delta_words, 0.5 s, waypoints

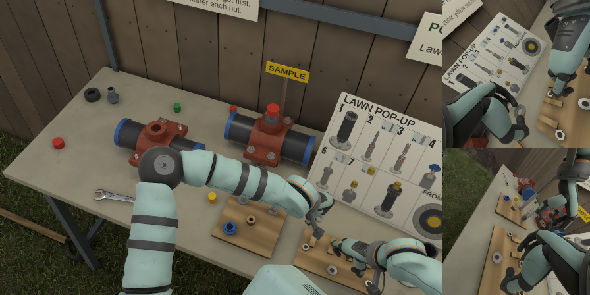R 299 949 410, 0 100 0, -60 0 80, 22, tips 14 15 91, 14 63 91, 5 36 62. L 237 900 511, 0 100 0, -78 0 -63, 11, tips 14 -23 91, 15 -55 92, 5 -38 54. Base. Camera 1018, 0 77 63, 100 1 0

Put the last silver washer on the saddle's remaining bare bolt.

R left 20 down 21 away 8 tipaway 0 open 1t500500499i500500500m500500500 L left 7 up 24 away 4 cw 7 close 11t501492496i501509496m500500500 B500500500
